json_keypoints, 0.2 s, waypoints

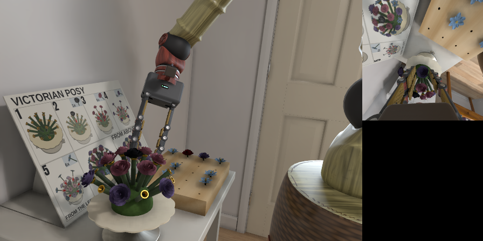R 515 34 158, 10 56 -82, -93 -24 -27, 40. Base. Camera 368 641 390, 11 -96 -25, -99 -14 7
{"arm": {"points": [503.4, -33.3, 257.1, 542.9, 41.2, 166.5, 486.9, 26.4, 150.0]}, "base": [0.0, 0.0, 0.000]}

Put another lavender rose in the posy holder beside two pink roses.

{"arm": {"points": [493.1, -56.4, 275.5, 532.0, 11.0, 179.4, 475.0, -2.7, 165.6]}, "base": [0.0, -0.1, 0.000]}
